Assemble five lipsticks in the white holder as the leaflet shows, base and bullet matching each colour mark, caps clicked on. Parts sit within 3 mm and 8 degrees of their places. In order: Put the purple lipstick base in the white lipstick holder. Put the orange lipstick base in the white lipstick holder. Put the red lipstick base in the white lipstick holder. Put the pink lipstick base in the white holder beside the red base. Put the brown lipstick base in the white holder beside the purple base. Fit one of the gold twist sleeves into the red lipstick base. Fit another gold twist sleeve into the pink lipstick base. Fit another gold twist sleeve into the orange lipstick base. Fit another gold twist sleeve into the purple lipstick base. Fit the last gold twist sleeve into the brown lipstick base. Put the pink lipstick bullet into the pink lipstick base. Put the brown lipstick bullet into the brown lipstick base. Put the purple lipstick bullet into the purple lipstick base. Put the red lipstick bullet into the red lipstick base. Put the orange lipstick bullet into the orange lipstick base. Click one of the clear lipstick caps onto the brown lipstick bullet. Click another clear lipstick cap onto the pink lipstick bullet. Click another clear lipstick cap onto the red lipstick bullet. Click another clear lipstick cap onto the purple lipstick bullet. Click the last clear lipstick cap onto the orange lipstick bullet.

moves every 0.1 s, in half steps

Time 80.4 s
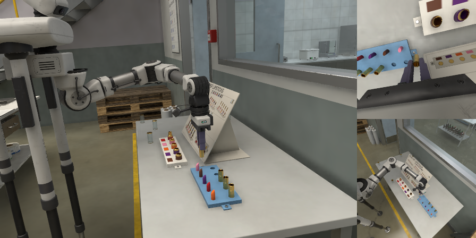C515 R514598492501600500483500599016e467530574

R451488598
R453488600501502501500
R453488600
R451490598
R451490598
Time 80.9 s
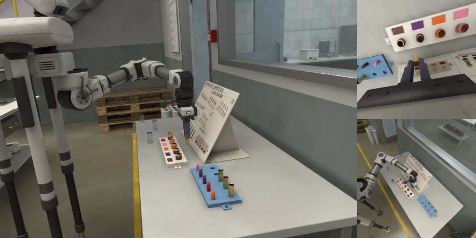C515 R500595521500600500484500599016e448527595

R451492598
R451494598
R453496597e404492549
R457498590
R464504570
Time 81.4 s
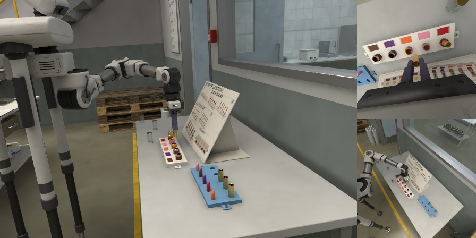C515 R488593546500600500484500599016e423526610

R475512550
R489518526
R497520508
R500512500
hold
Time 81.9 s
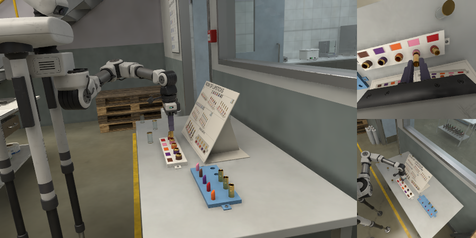C515 R485597553500600500484500599016e416528612

R500500500
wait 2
R500504500
R499510501
R499518501
R500522500
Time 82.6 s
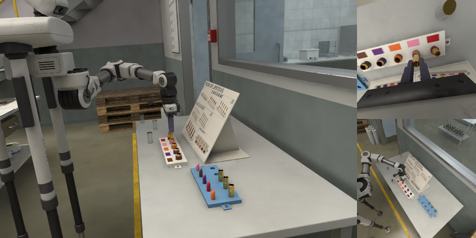C515 R485599553500600500484500599016e417529612

R500524500
R500526500
R500528500
R500526500
R500518500
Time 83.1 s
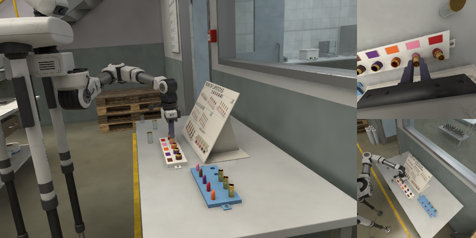C515 R485605553500600500484500599016e418532613

R500510500
hold
hold
R500502500500500500516
hold
hold
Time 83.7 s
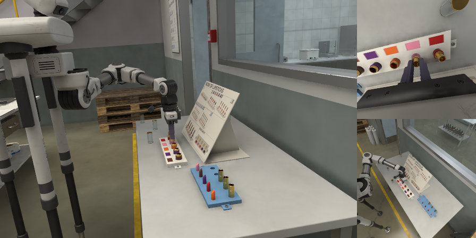C515 R485607553500600500484500599016e418532613

hold
hold
hold
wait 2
R500482500
R502464496
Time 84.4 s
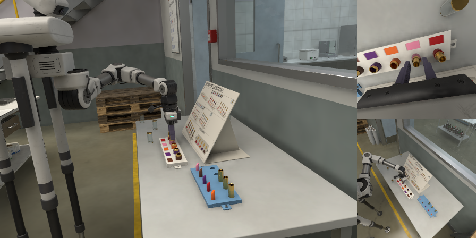C515 R485607553500600500484500599032e418532613

R511456474
R524460449
R535472422
R541482409
R544488400
